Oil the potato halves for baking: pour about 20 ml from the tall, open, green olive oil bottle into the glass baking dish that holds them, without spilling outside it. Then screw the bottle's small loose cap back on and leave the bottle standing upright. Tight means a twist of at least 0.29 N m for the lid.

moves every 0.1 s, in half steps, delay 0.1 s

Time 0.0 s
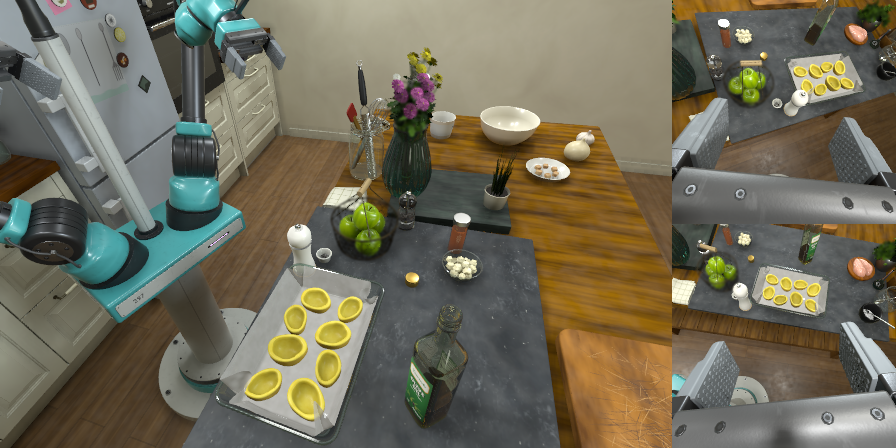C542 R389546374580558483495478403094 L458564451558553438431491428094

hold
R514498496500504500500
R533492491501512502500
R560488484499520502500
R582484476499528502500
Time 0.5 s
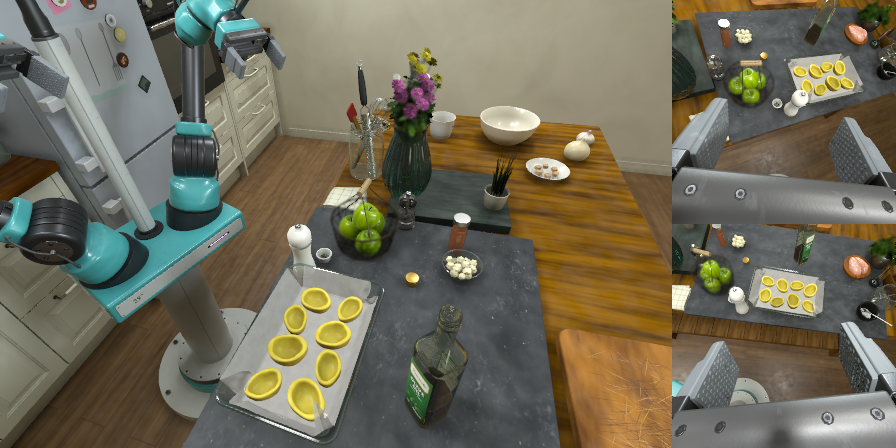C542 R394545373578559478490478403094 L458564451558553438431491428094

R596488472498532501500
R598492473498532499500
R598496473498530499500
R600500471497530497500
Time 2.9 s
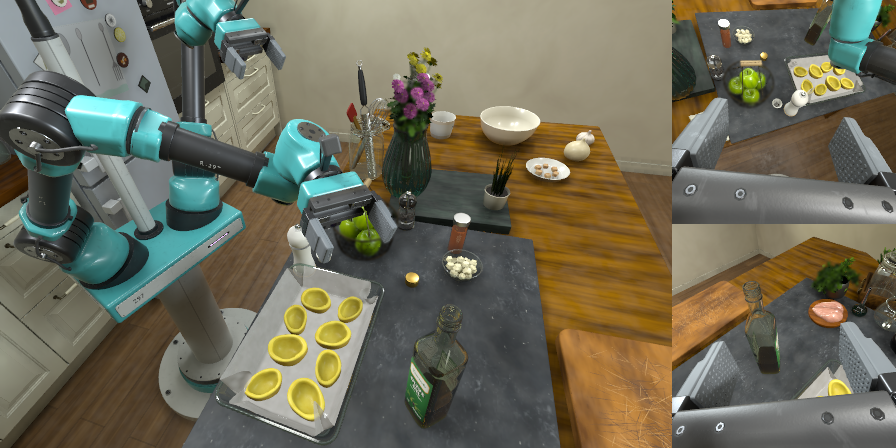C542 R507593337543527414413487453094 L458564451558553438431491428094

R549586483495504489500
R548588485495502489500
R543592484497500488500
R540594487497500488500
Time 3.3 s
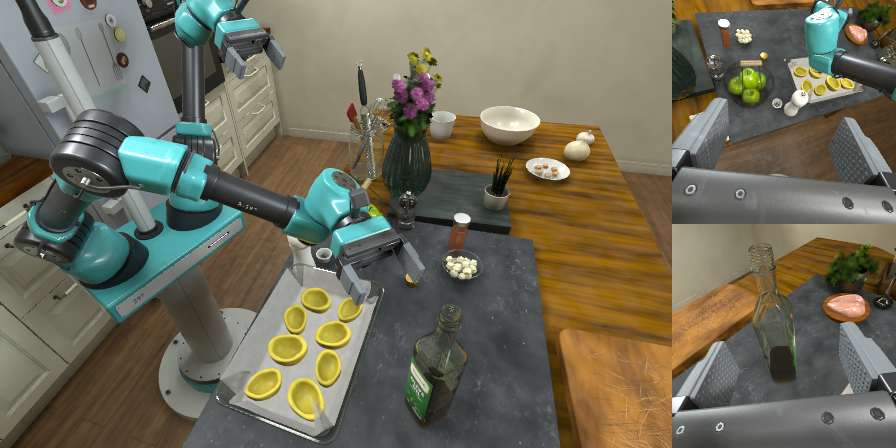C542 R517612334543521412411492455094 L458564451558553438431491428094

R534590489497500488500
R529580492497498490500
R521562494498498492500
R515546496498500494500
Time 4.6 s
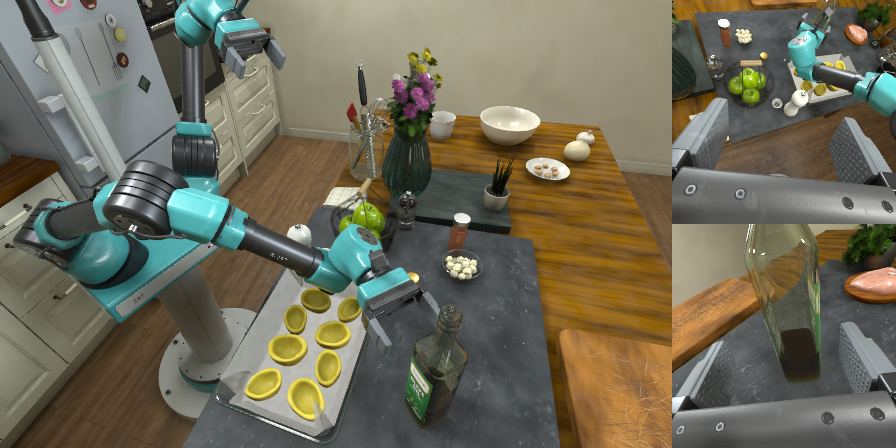C542 R527636328545514412411500455094 L458564451558553438431491428094

R516504446
R520506443
R522504451
R521504457
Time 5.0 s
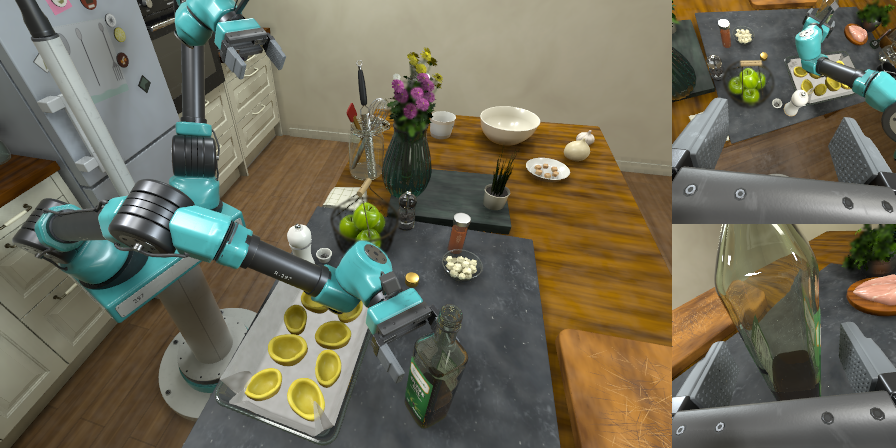C542 R531636316544514412411500455094 L458564451558553438431491428094

R517504464
R512502476
R507500486
hold
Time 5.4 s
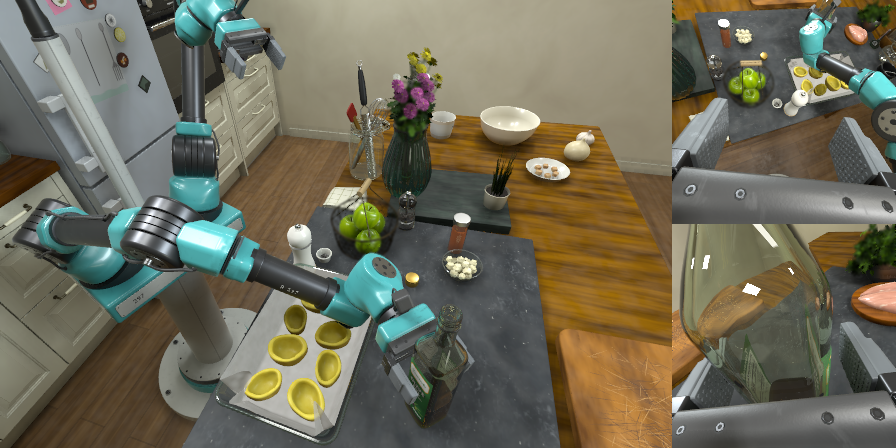C542 R534637309544514412411500455094 L458564451558553438431491428094

hold
R500498500500502500460
R500500500500502500460
R500500500500500500460
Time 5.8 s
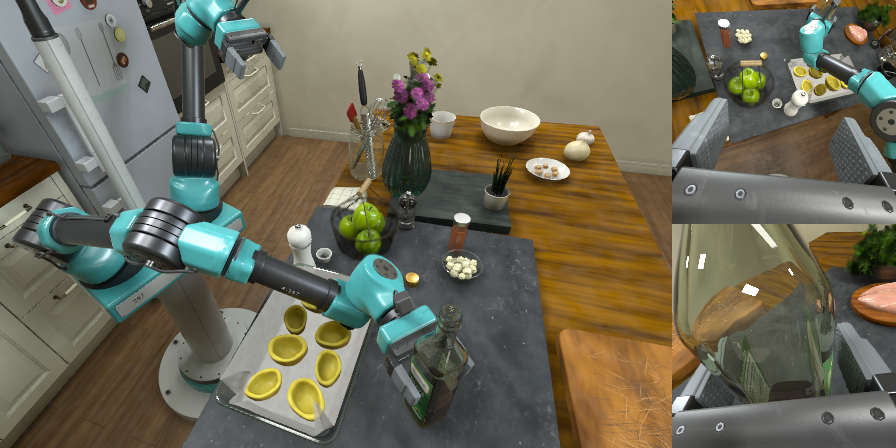C542 R534637309544514411410500456084 L458564451558553438431491428094

R500500500499500498460
R500500500499500498460
R500500500500500500460
R500500500500500500490
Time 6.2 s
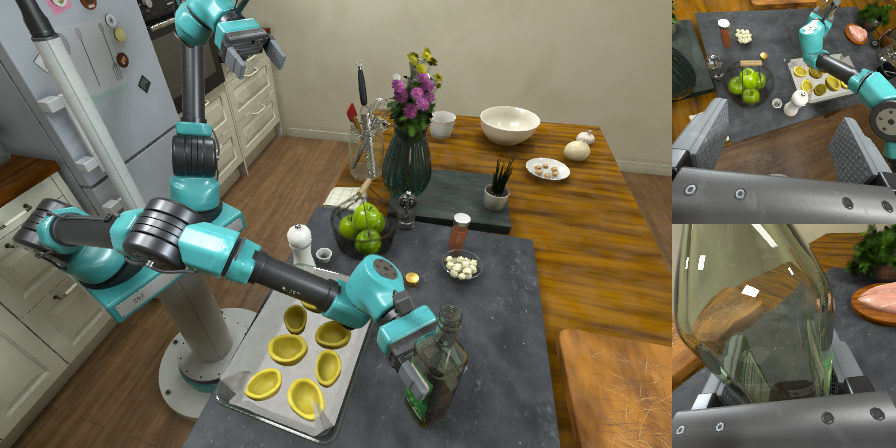C542 R534637309544513411410500456062 L458564451558553438431491428094

R500500500500500500490
R500500500500500500490
hold
hold
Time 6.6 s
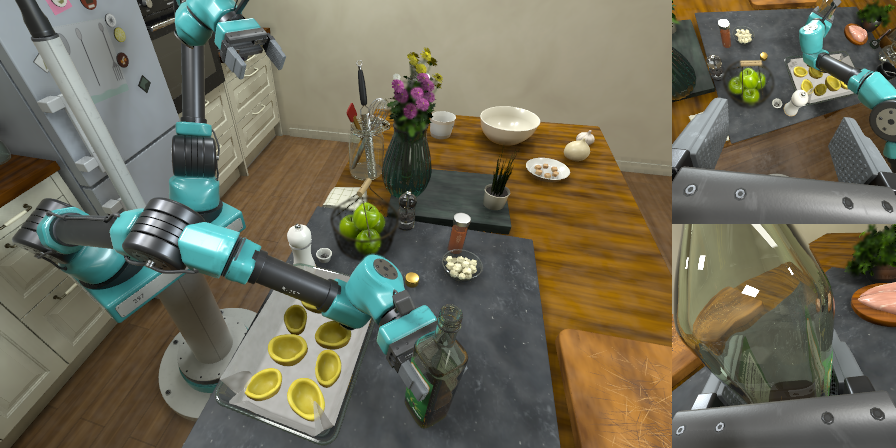C542 R534637309544513411410500456062 L458564451558553438431491428094

hold
hold
R500478500
R502450499
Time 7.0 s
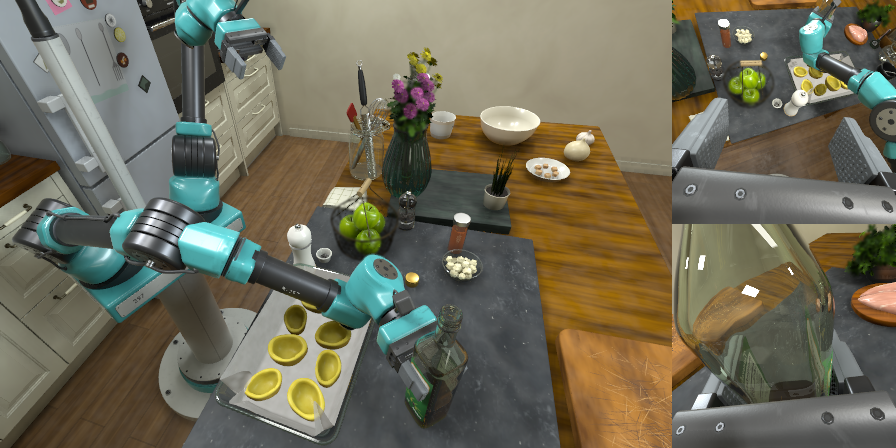C542 R534637309544514411410500456062 L458564451558553438431491428094

R500414500
R497398503502500501500
R479396516505498503500
R462412529510498506500
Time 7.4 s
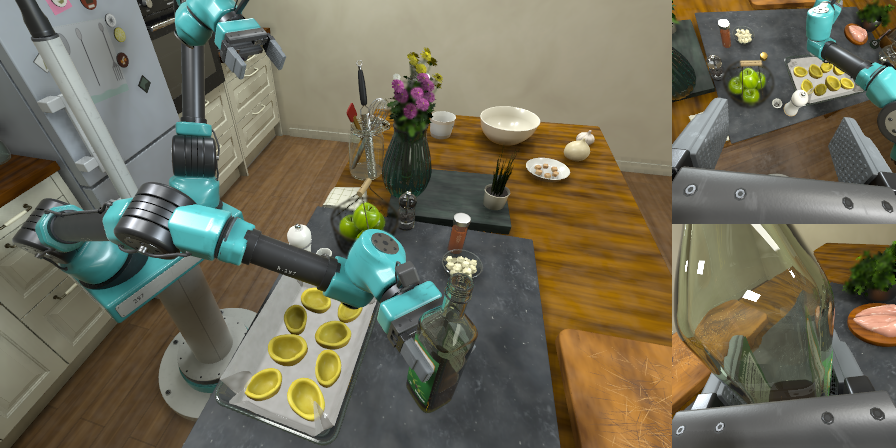C542 R533619309544515412410500455062 L458564451558553438431491428094

R439444543517498508500
R421482559522496511500
R410504564523496515500
R408516564525496516500
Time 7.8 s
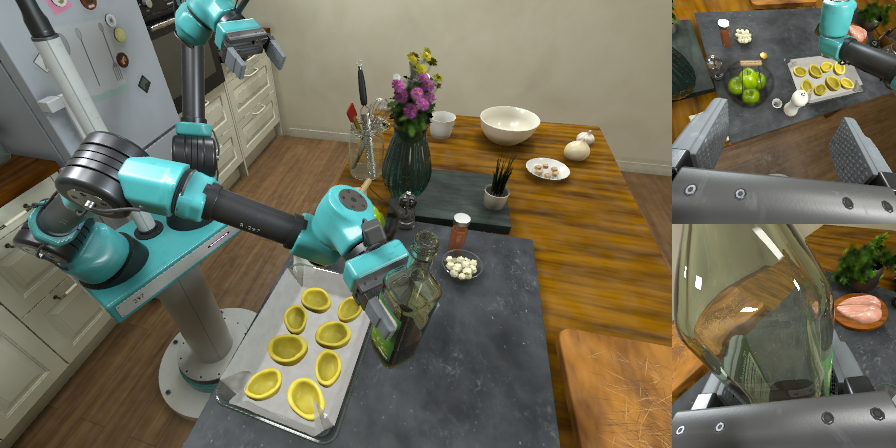C542 R519610320545529416412500453062 L458564451558553438431491428094

R410520564525496514500
R410518564525496514500
R410518564525498516500
R410516564525498516500
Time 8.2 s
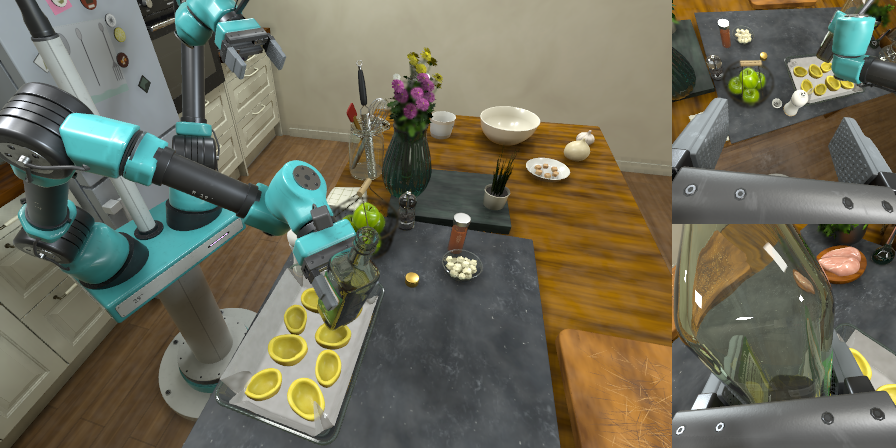C542 R499614334544549424414499450062 L458564451558553438431491428094

R410518566525496514500
R408518566525496514500
R408518566525496516500
R412518565525496516500
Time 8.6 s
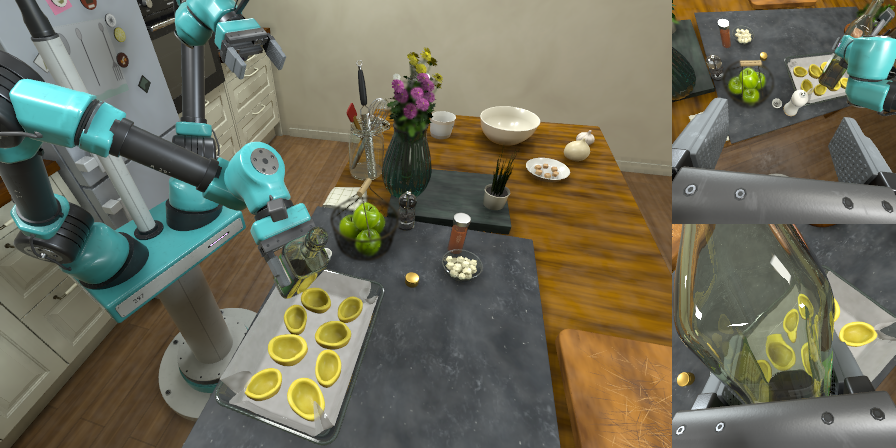C542 R479618349540566436415500447062 L458564451558553438431491428094

R417526562528496517500
R428534557531498521500
R446540546533498522500
R466544534533500522500
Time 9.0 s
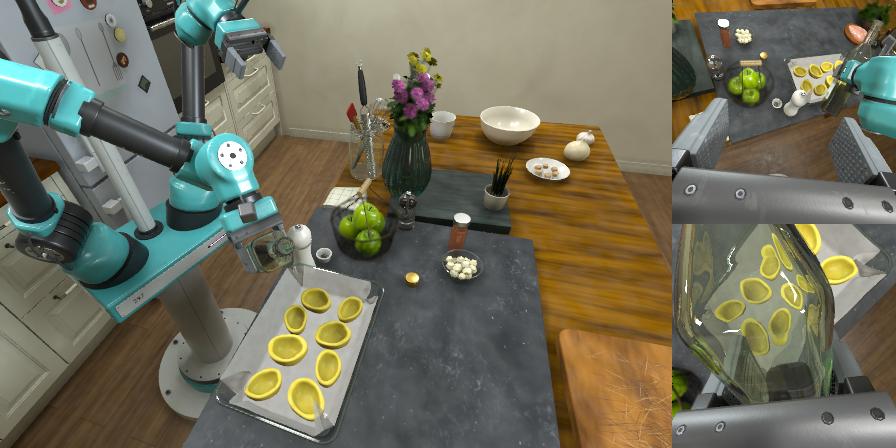C542 R463624362531583453417500444062 L458564451558553438431491428094

R478548525533500522500
R485548523533500524500
R489548520533500522500
R489548520531502523500
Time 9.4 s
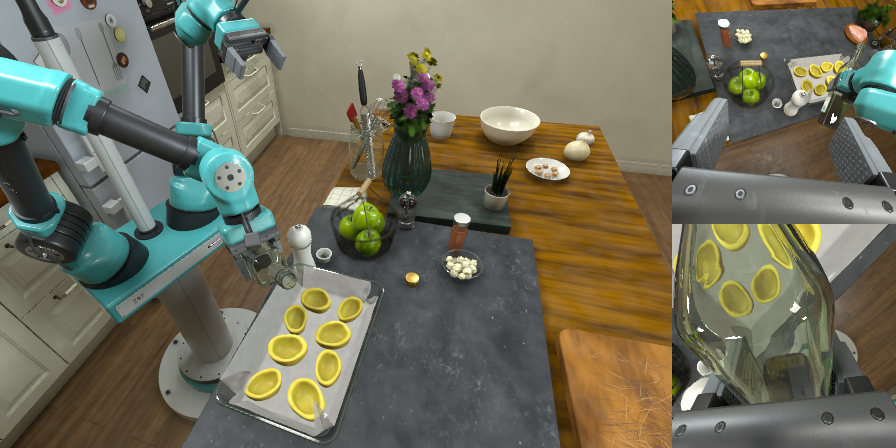C542 R458634367517596476417501444062 L458564451558553438431491428094

R488542516529502521500
R490536515526500518500
R493526512518500514500
R496516509513500509500
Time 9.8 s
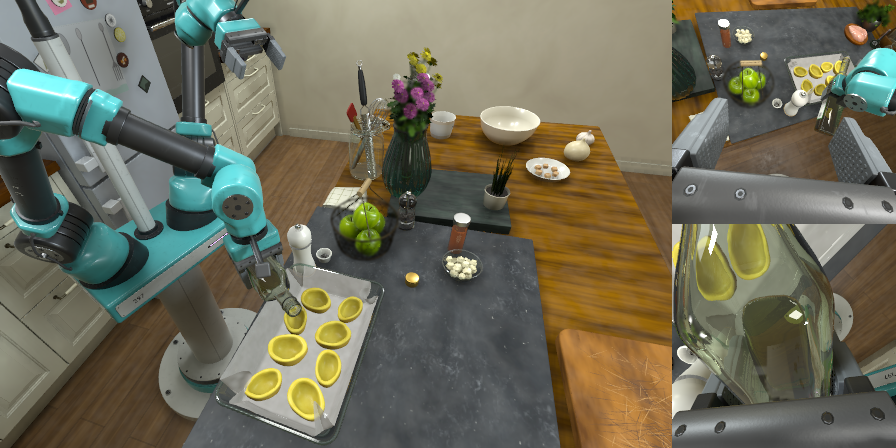C542 R456643371503600496417500444062 L458564451558553438431491428094

R497506503507500504500
hold
hold
R498498501505500505500
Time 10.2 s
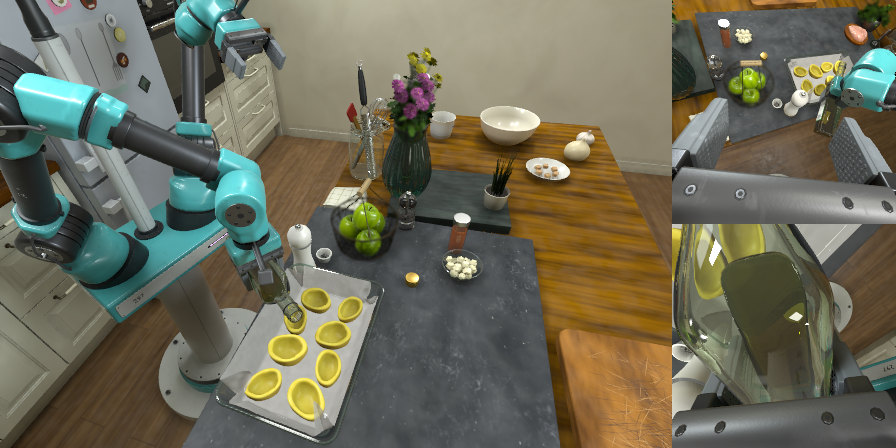C542 R455645372500600500417500444062 L458564451558553438431491428094

R499498502510500508500
R501500502510500508500
R500500500513500509500
R498500501513500509500
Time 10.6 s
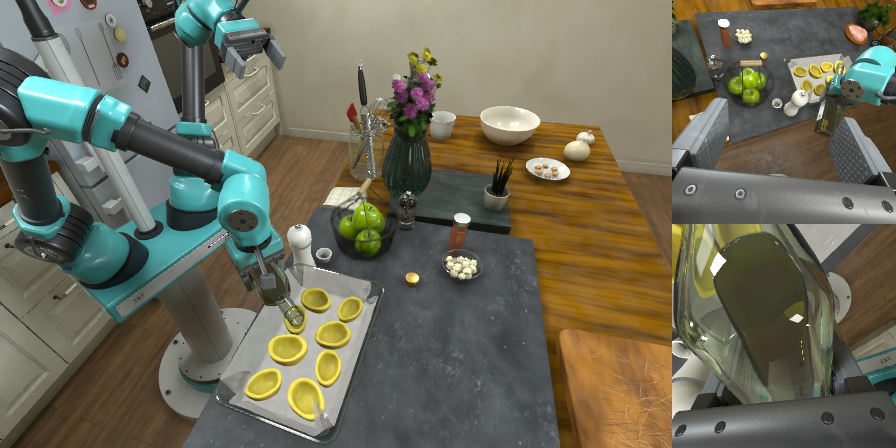C542 R455645372496600507417500444062 L458564451558553438431491428094

R499498502510500508500
R501498502508500506500
R499498498508500506500
R499498498507500504500
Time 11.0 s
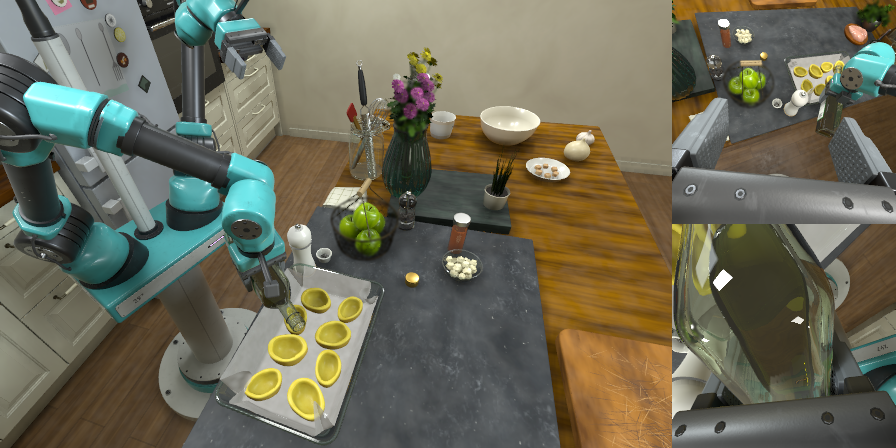C542 R455646372490599514417500444062 L458564451558553438431491428094

R500498500505500503500
R500498500
R500498500501500502500
hold
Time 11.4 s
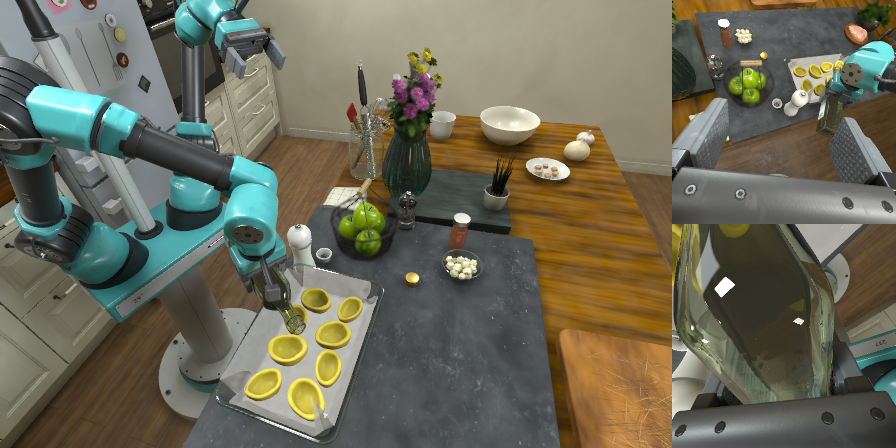C542 R455646372488598517417500444062 L458564451558553438431491428094

hold
hold
hold
hold
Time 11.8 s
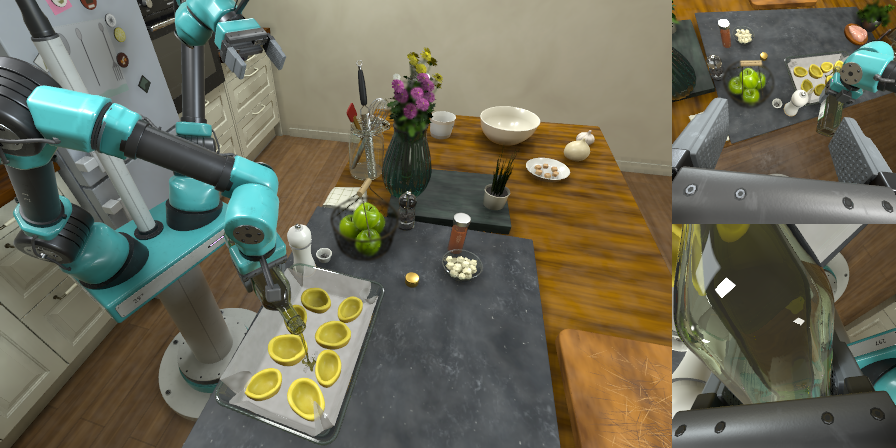C542 R455646372488598517417500444062 L458564451558553438431491428094

hold
hold
hold
hold
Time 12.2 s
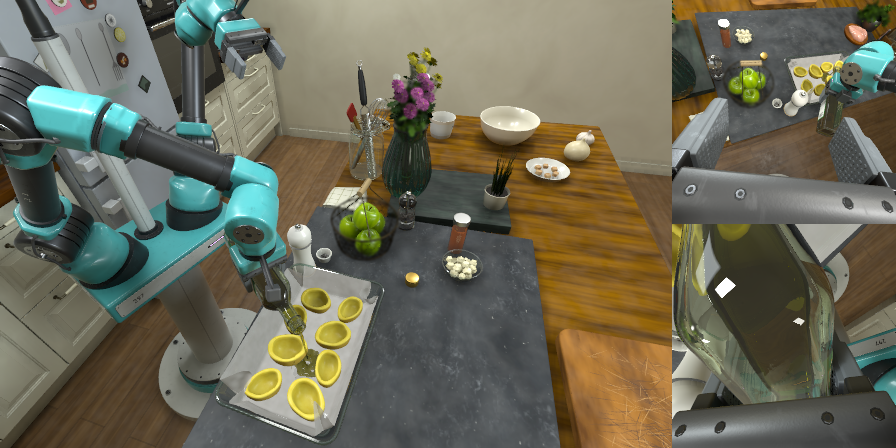C542 R455646372488598517417500444062 L458564451558553438431491428094

hold
R500496500498500499500
R500496500495500495500
R500496500490500492500
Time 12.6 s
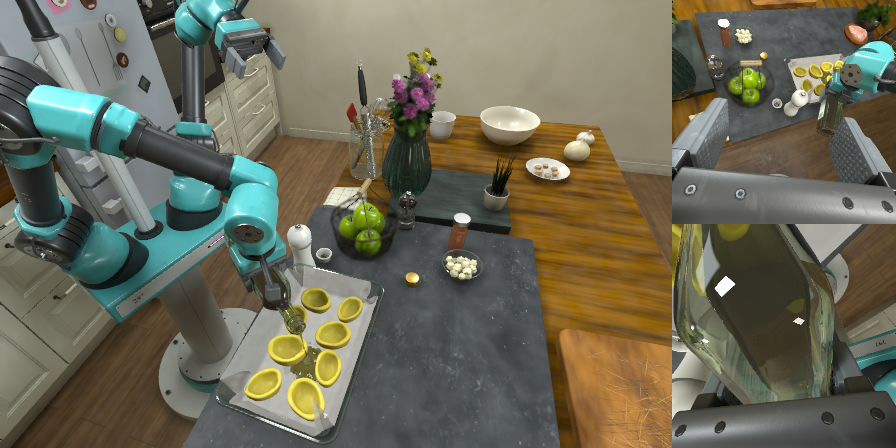C542 R455646372489598516417500444062 L458564451558553438431491428094

R502494499487500489500
R501492498482500486500
R501494496479500485500
R503492495477500483500
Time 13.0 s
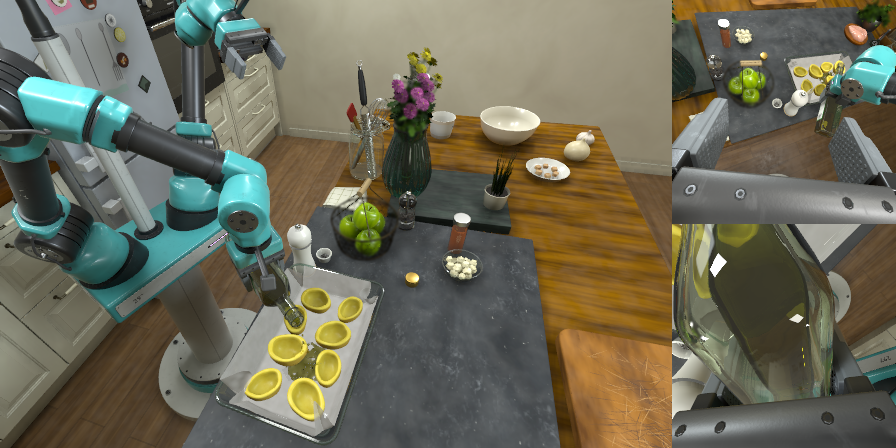C542 R455645372498600504417500444062 L458564451558553438431491428094

R504492493473500485500
R493488481472502495500
R481484468471506506500
R477482463467508509500
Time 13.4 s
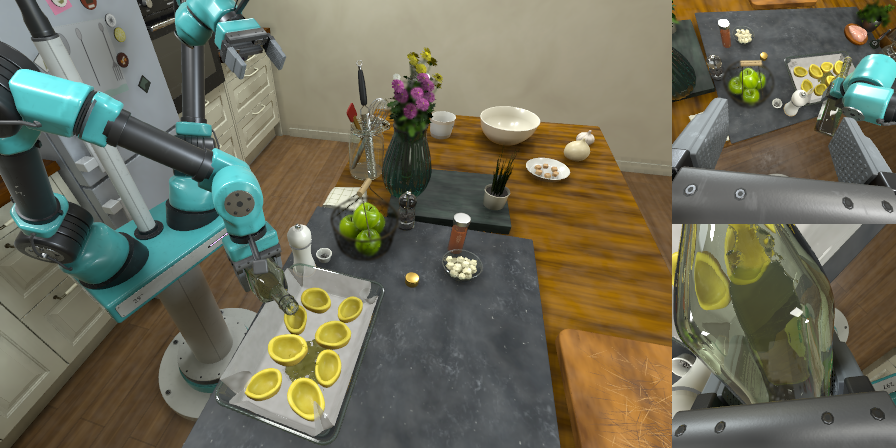C542 R454644368504598483416494446062 L458564451558553438431491428094

R480480464467510507500
R482478465466510505500
R485476467466508503500
R488474472467508501500
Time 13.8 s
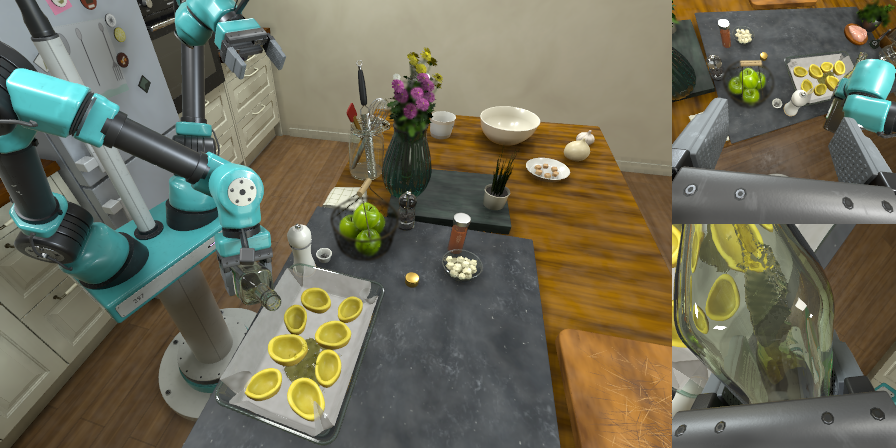C542 R450640360498590457413477456062 L458564451558553438431491428094

R493472473466508499500
R495472474466506497500
R498472478467504492500
R502472483468504490500
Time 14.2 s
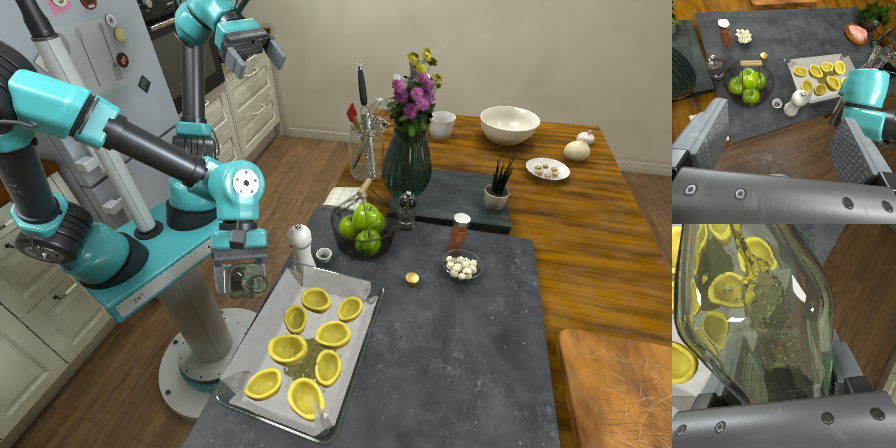C542 R448634354497576435411469467062 L458564451558553438431491428094

R503470487468502488500
R504470491469500486500
R507470494471498483500
R508472498472498483500
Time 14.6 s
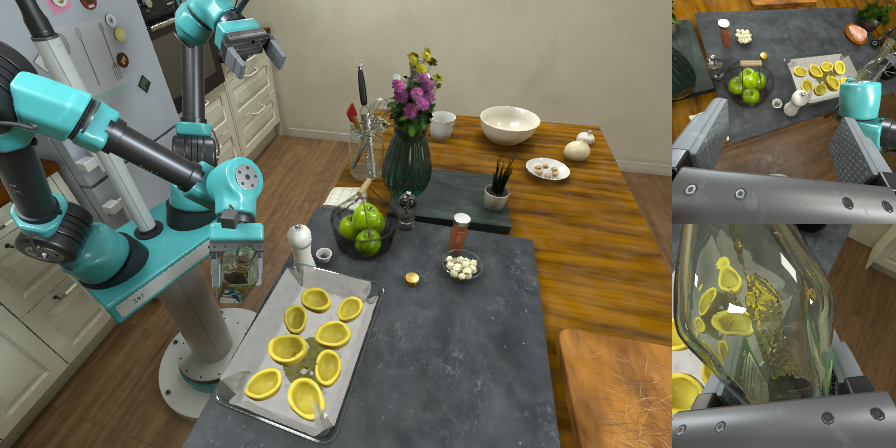C542 R449627351504558418407472476062 L458564451558553438431491428094

R509472502472496481500
R510474508473494478500
R511474509477492477500
R512476513477490477500
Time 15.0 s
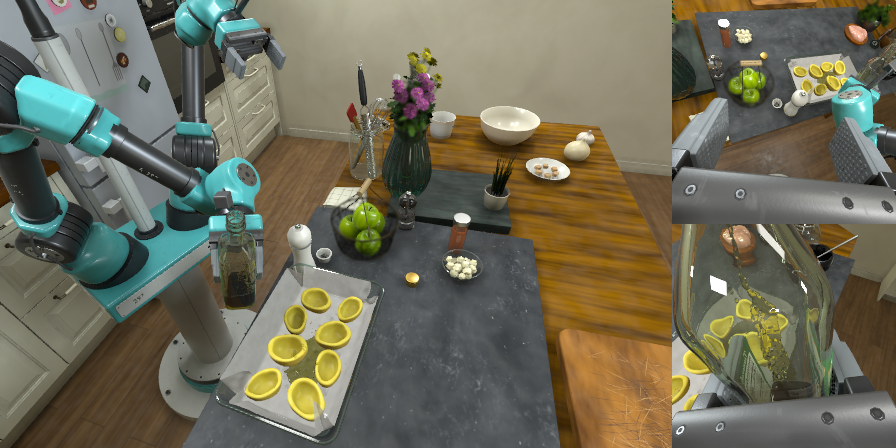C542 R452622352515538409404482477062 L458564451558553438431491428094

R512476515479488477500
R511480518482488478500
R507484517486490479500
R506490515490492486500
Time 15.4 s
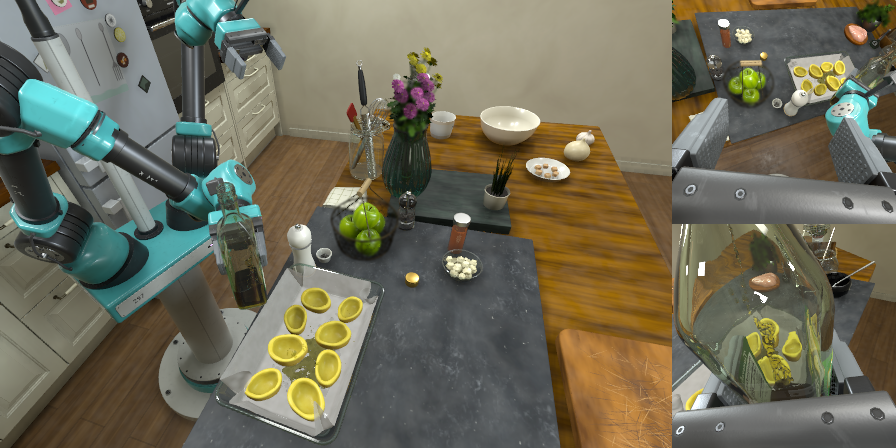C542 R454617355528519406404496471062 L458564451558553438431491428094

R505492511494494491500
R504496505496496495500
R501498502
hold
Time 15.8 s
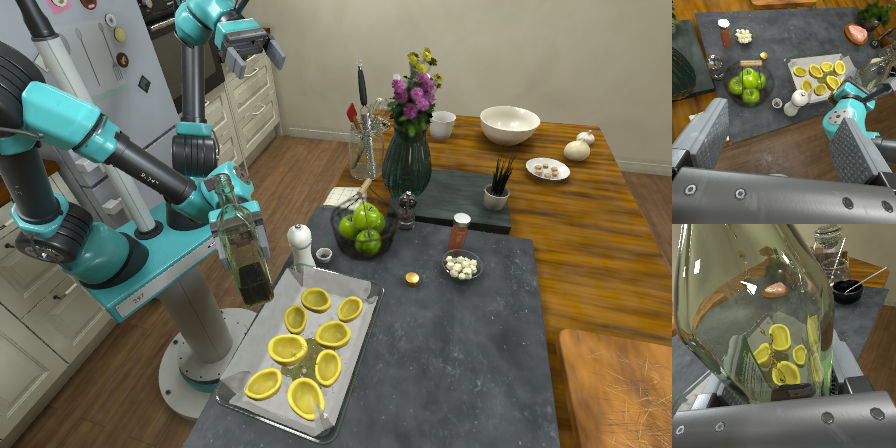C542 R455616357532513406405500467062 L458564451558553438431491428094

hold
hold
hold
hold
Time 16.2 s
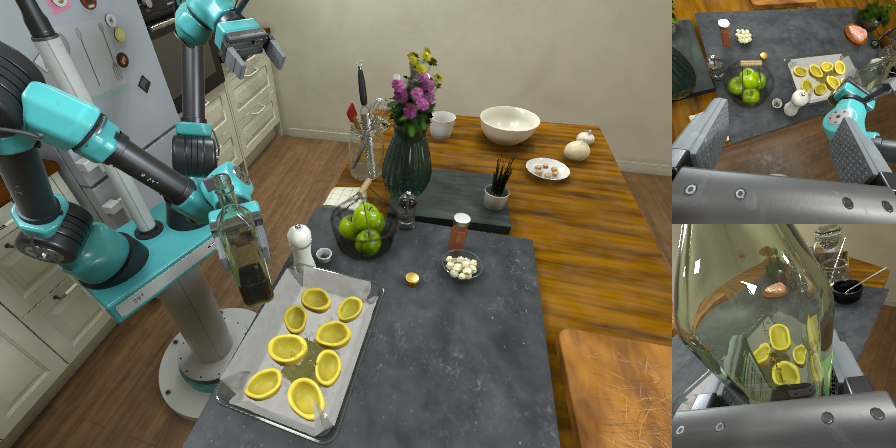C542 R455616357532513406405500467062 L458564451558553438431491428094

hold
hold
hold
hold
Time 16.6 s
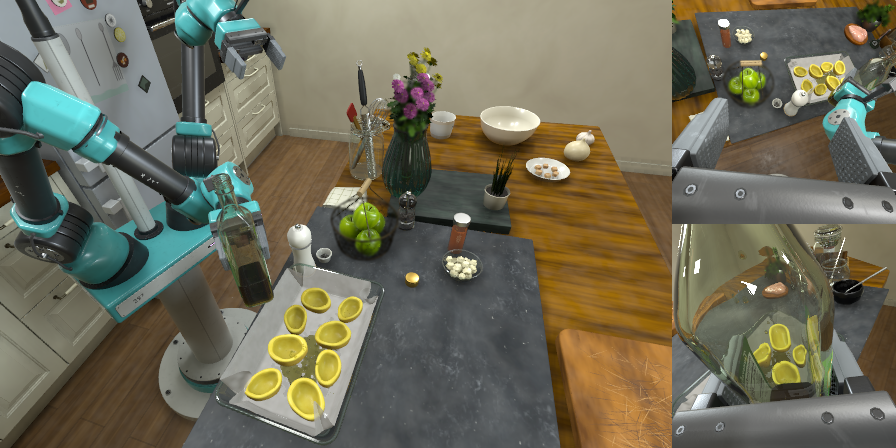C542 R455616357532514406405500467062 L458564451558553438431491428094

hold
hold
hold
hold
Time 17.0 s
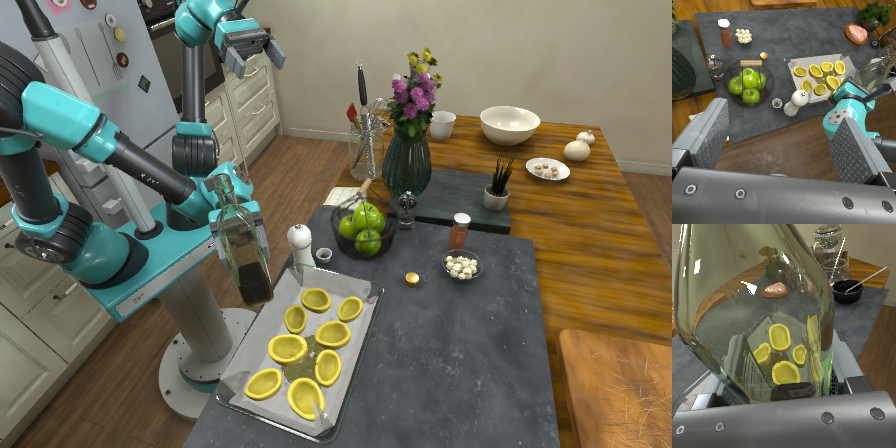C542 R455616357532514406405500467062 L458564451558553438431491428094

hold
hold
hold
hold
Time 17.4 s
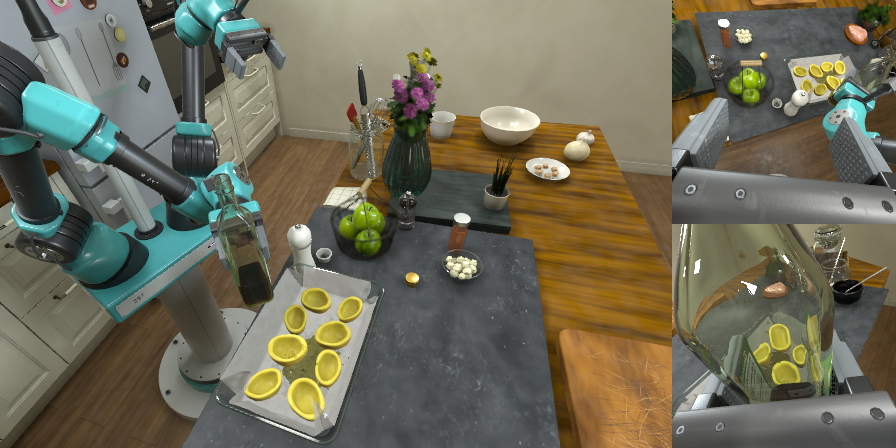C542 R455616357532514406405500467062 L458564451558553438431491428094

hold
hold
hold
hold
